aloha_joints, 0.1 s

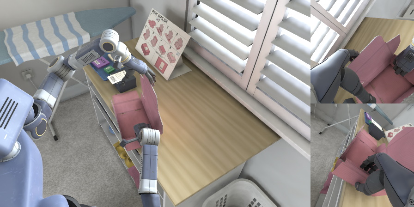R joints 11 55 -61 84 64 -68 -21, 475 105 804, 5 11 -99, 23 97 12, 41, tips 15 24 124, 20 80 126, 3 81 126, -13 78 122, -28 68 109. L joints 45 97 -56 81 85 -94 11, 540 212 1045, -8 4 -100, -90 42 9, 96, tips 16 20 119, 21 -114 120, 4 -114 121, -13 -114 118, -28 -111 97. Torso joints 443. Base. Camera 181 -528 1773, 36 59 -72, 85 -52 -1
[0.789, 1.700, -0.973, 1.410, 1.489, -1.634, 0.192, 1.00, 0.016, 0.020, 0.119, 0.021, -0.114, 0.120, 0.004, -0.114, 0.121, -0.013, -0.114, 0.118, -0.028, -0.111, 0.097, 0.196, 0.963, -1.071, 1.466, 1.117, -1.180, -0.368, 0.43, 0.015, 0.024, 0.124, 0.020, 0.080, 0.126, 0.003, 0.081, 0.126, -0.013, 0.078, 0.122, -0.028, 0.068, 0.109, 0.443, 0.000, 0.000, 0.000]

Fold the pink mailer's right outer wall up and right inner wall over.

[0.785, 1.701, -0.975, 1.403, 1.488, -1.634, 0.189, 1.00, 0.015, 0.019, 0.119, 0.022, -0.113, 0.120, 0.004, -0.114, 0.121, -0.013, -0.114, 0.118, -0.028, -0.111, 0.097, 0.187, 0.963, -1.087, 1.432, 1.112, -1.205, -0.367, 0.28, 0.015, 0.031, 0.123, 0.020, 0.070, 0.124, 0.004, 0.072, 0.125, -0.013, 0.075, 0.122, -0.028, 0.068, 0.109, 0.442, 0.000, 0.000, 0.000]
